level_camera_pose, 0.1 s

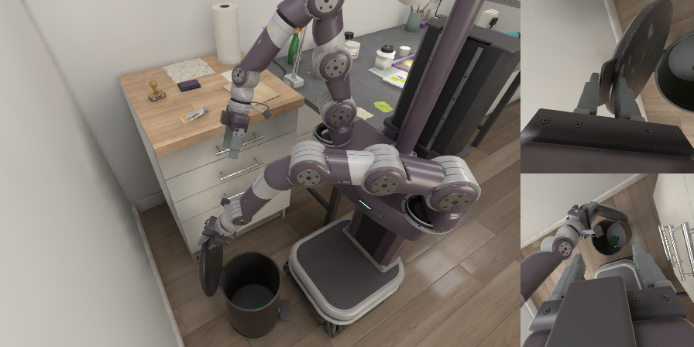R -101 576 680, -25 90 -36, -31 28 91, 75. L -194 849 514, -57 82 5, 81 58 -8, 26. Camera 1455, -1 71 70, 100 1 0
R475644420475590464469528591075 L451712379443582505581558492026

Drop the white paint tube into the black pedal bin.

R469634427472590466462523590075 L451712379442581505581558492023
